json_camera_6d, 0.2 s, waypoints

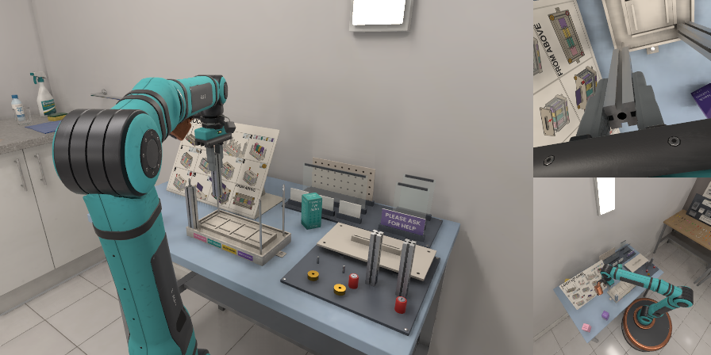R -154 -37 1095, 1 93 37, -57 31 -76, 22. Base. Camera 1377, -1 -93 -37
{"arm": {"position": [-0.154, -0.037, 1.095], "rotation": [0.823, 0.199, -0.532, -0.568, 0.311, -0.762], "gripper": 0.022}, "base": [0.000, 0.000, 0.000]}

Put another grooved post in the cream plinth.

{"arm": {"position": [-0.154, 0.007, 1.112], "rotation": [0.823, 0.201, -0.531, -0.568, 0.312, -0.762], "gripper": 0.000}, "base": [0.000, 0.000, 0.000]}
